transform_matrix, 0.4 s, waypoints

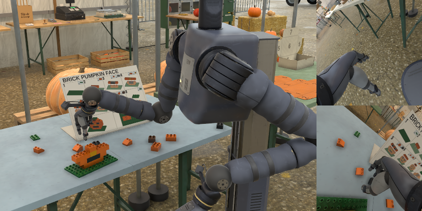R 465 -362 884, 0 1 -100, 35 -94 -1, 32, tips 15 14 124, 15 79 126, 6 43 73, -10 42 63, -21 39 58. L 186 249 795, -6 -2 -100, -100 -6 6, 96, tips 15 12 123, 21 -106 124, 4 -106 125, -13 -107 122, -28 -104 102. Base. Camera 416 1112 1523, -17 -93 -34, -98 18 0
right matrix: 0.937 0.348 -0.004 0.465 0.348 -0.937 0.006 -0.362 -0.002 -0.007 -1.000 0.884; gripper: 0.032; thumb: 0.015 0.014 0.124; index: 0.015 0.079 0.126; middle: 0.006 0.043 0.073; ring: -0.010 0.042 0.063; little: -0.021 0.039 0.058
left matrix: 0.066 -0.996 -0.062 0.186 -0.998 -0.064 -0.020 0.249 0.016 0.063 -0.998 0.795; gripper: 0.096; thumb: 0.015 0.012 0.123; index: 0.021 -0.106 0.124; middle: 0.004 -0.106 0.125; ring: -0.013 -0.107 0.122; little: -0.028 -0.104 0.102
base: 0.000 0.000 0.000

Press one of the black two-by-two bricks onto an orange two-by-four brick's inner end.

right matrix: 0.974 0.228 -0.001 0.414 0.228 -0.974 0.004 -0.408 0.000 -0.005 -1.000 0.849; gripper: 0.033; index: 0.015 0.080 0.126; middle: 0.006 0.043 0.074; ring: -0.010 0.041 0.065; little: -0.021 0.039 0.060
left matrix: 0.065 -0.996 -0.060 0.186 -0.998 -0.064 -0.018 0.249 0.015 0.062 -0.998 0.795
